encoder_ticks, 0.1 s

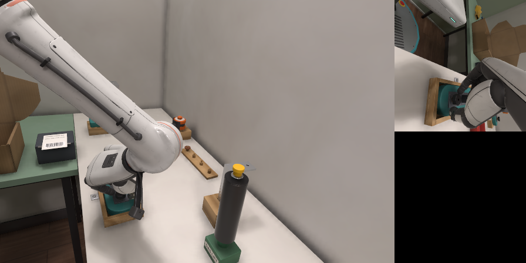R joints 26 18 117 14 92 147, 492 -25 61, 42 32 -85, -61 79 0, 21, tips 21 36 177, 22 96 178, 9 61 105, -14 57 94, -31 56 84. Torso joints 378. Base. Camera 252 -506 494, 68 62 -40, 70 -71 10
2340,2247,3376,2211,3093,3725,21,21,36,177,22,96,178,9,61,105,-14,57,94,-31,56,84,378,0,0,2048

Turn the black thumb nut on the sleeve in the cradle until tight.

2310,2305,3290,2085,3197,3631,21,21,36,177,21,96,178,9,61,106,-14,57,94,-30,56,84,378,0,0,2048
